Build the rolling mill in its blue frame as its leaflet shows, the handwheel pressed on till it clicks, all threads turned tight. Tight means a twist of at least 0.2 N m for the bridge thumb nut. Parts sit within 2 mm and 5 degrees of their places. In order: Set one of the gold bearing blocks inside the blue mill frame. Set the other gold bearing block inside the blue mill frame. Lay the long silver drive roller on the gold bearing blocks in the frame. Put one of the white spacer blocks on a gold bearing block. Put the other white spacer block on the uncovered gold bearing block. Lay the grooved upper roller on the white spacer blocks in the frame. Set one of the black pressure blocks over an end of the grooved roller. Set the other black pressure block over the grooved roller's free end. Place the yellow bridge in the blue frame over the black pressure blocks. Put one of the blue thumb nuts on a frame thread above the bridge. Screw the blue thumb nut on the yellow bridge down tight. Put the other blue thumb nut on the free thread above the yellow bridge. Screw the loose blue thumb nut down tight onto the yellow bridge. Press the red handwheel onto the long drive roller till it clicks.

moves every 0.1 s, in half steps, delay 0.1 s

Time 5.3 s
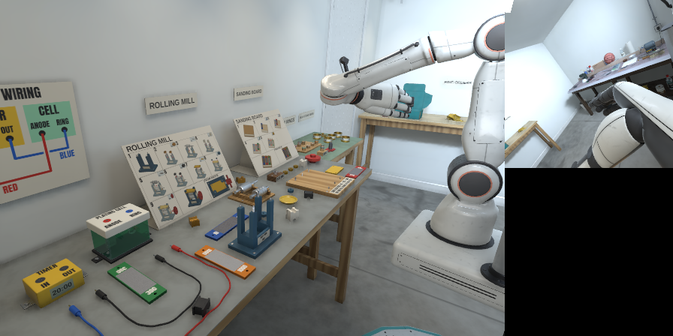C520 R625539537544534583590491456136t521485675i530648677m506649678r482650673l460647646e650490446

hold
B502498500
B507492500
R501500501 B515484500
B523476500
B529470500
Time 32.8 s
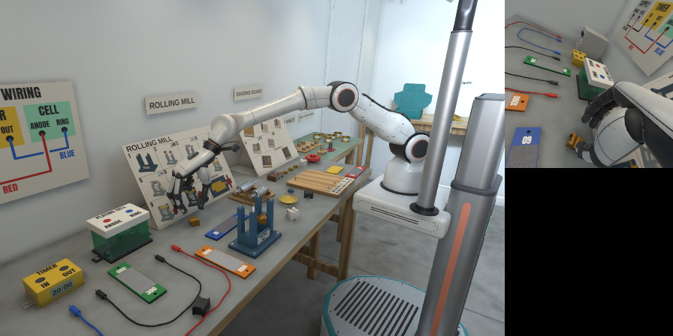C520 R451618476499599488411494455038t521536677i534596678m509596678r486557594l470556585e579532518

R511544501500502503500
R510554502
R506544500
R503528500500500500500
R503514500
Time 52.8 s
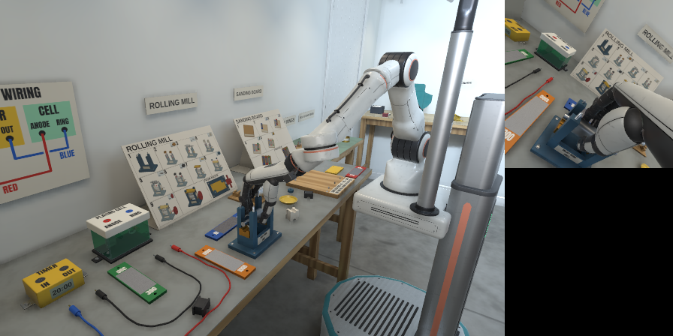C520 R505612449488599509419485556029t519545680i532595681m505595681r483615673l462629654e613509492

R500494500
R500494500
hold
R501496499
R503496497
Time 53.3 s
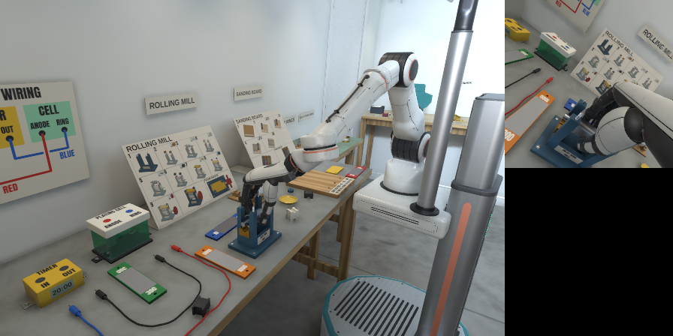C520 R504612449488599509419485556029t519545680i532595681m505595681r483615673l462629654e612509492

hold
R504494502
hold
R501496504
hold
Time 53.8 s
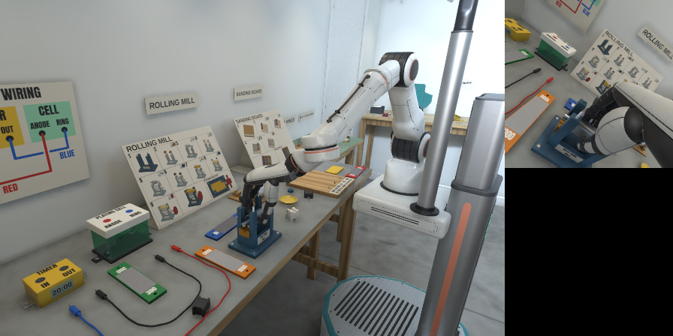C520 R505612449488599509419485556029t519545680i532595681m505595681r483615673l462629654e613509492

R500500503
R501502501
R501502501
hold
R500500500501498499500
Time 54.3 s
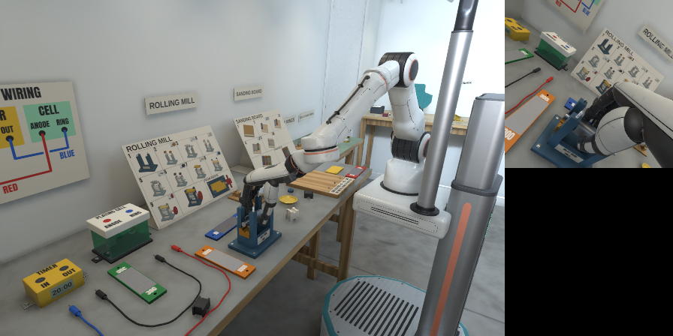C520 R505613449487599509419485556029t519545680i532595681m505595681r483615673l462629654e612509492

hold
hold
R500508500
R500516500
R501514501
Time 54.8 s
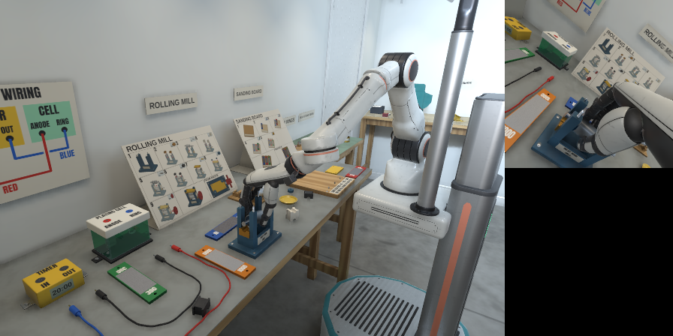C520 R505614449488599509418485556028t519545680i532595681m505594681r483615673l462629654e612510491

hold
hold
hold
Rt496489500i500507500m500509500l499497501
Rt495477499i500512500m500512500
Rt497476499i500512500m500512499
